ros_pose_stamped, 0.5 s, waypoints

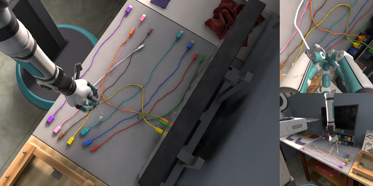R 486 -152 158, 43 9 -90, 83 -43 35, 4, tips 0 -10 146, 8 -3 145, 5 7 146, -7 9 145, -6 -2 145. Base. Camera 748 -244 1274, -11 19 -98, 85 53 1
pose: {position: {x: 0.4863, y: -0.1518, z: 0.1579}, orientation: {x: 0.820, y: 0.527, z: 0.209, w: 0.080}}
gripper: {position: 0.0042}
thumb: {thumb_x: 0.0000, thumb_y: -0.0103, thumb_z: 0.1455}
index: {index_x: 0.0084, index_y: -0.0031, index_z: 0.1451}
middle: {middle_x: 0.0046, middle_y: 0.0073, middle_z: 0.1457}
ring: {ring_x: -0.0073, ring_y: 0.0088, ring_z: 0.1452}
little: {little_x: -0.0062, little_y: -0.0016, little_z: 0.1448}
base: {forward: 0.0000, left: 0.0000, turn_left: 0.000}

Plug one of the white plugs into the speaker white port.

pose: {position: {x: 0.4014, y: -0.1982, z: 0.0777}, orientation: {x: 0.820, y: 0.526, z: 0.210, w: 0.081}}
gripper: {position: 0.0000}
thumb: {thumb_x: 0.0000, thumb_y: 0.0010, thumb_z: 0.1386}
index: {index_x: -0.0058, index_y: 0.0020, index_z: 0.1356}
middle: {middle_x: -0.0052, middle_y: -0.0074, middle_z: 0.1348}
ring: {ring_x: 0.0026, ring_y: -0.0040, ring_z: 0.1353}
little: {little_x: 0.0081, little_y: 0.0024, little_z: 0.1353}
base: {forward: 0.0001, left: 0.0000, turn_left: 0.000}
